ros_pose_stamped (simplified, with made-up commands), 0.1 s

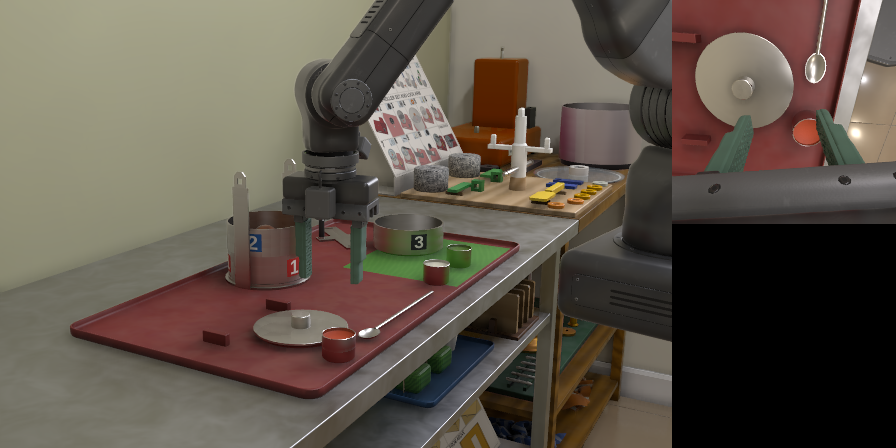R 378 330 99, 1 -1 -100, -94 -35 0, 58. Base. Camera -274 1073 406, 63 -73 -24, -76 -65 0
pose: {position: {x: 0.3777, y: 0.3300, z: 0.0993}, orientation: {x: 0.821, y: -0.571, z: 0.005, w: 0.002}}
gripper: {position: 0.0578}
base: {forward: 0.0000, left: 0.0000, turn_left: 0.000}

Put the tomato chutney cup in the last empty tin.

pose: {position: {x: 0.3469, y: 0.3546, z: 0.0877}, orientation: {x: 0.821, y: -0.571, z: 0.002, w: 0.001}}
base: {forward: -0.0001, left: 0.0001, turn_left: 0.000}
